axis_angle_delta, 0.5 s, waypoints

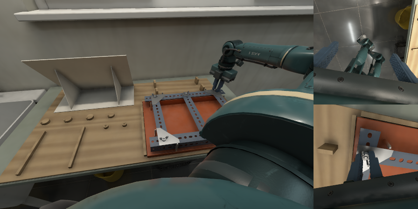R 311 -643 94, -1 0 -100, -99 13 1, 15. L 278 366 289, 1 0 -100, 62 -78 1, 110. Base. Head -39 43. Camera 94 -52 481, 57 -46 -68, -63 -78 0

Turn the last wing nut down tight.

right position: 0.0 0.0 0.0; rotation: -0.01 -0.01 -1.00 10.7; gripper: 3.7
left position: 0.0 0.0 0.0
base: 0.0 0.0 0.0
